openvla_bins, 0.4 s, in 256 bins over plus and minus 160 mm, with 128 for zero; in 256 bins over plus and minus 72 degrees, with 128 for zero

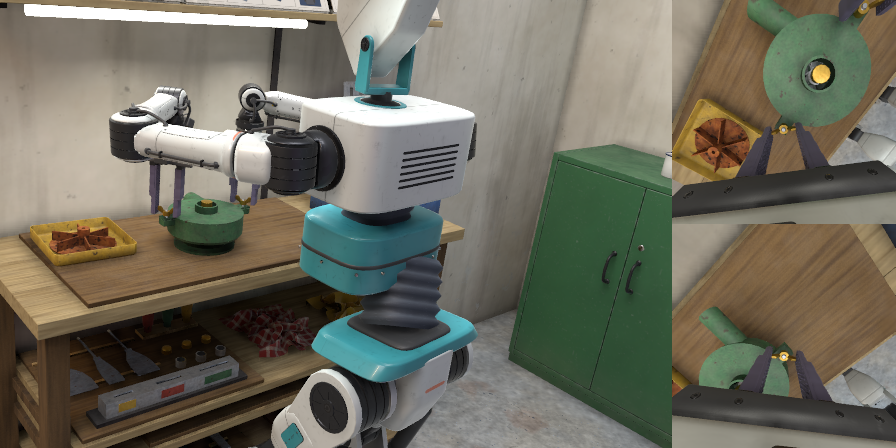R -235 -66 1819, -12 93 34, 98 17 -11, 42. L -399 -34 1675, -12 93 34, 98 17 -11, 42. Base. Camera 708, 12 -93 -34

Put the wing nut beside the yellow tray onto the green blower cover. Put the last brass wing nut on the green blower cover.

128 128 128 128 128 128 114 128 128 128 128 128 128 114 128 128 128
